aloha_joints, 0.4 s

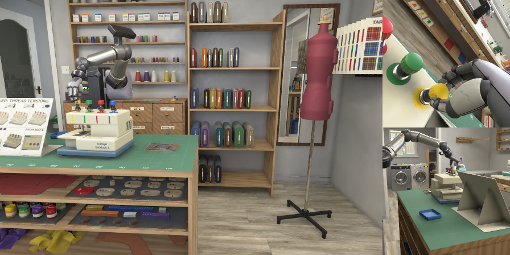R joints 140 34 -102 93 77 -43 -47, 73 -684 260, 1 0 -100, -5 -100 -1, 20, tips 13 23 104, 20 56 105, 5 56 105, -9 36 47. Torso joints 792. Base. Camera 722 -1871 388, -7 98 -21, 100 8 0
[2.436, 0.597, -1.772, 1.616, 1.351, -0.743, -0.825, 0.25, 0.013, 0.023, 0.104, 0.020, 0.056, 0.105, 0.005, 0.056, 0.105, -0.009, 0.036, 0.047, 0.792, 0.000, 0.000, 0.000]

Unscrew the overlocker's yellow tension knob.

[2.737, 0.867, -1.969, 1.242, 1.388, -1.337, -1.725, 0.06, 0.013, 0.043, 0.097, 0.019, 0.048, 0.102, 0.005, 0.046, 0.101, -0.009, 0.036, 0.047, 0.792, 0.000, 0.000, 0.000]
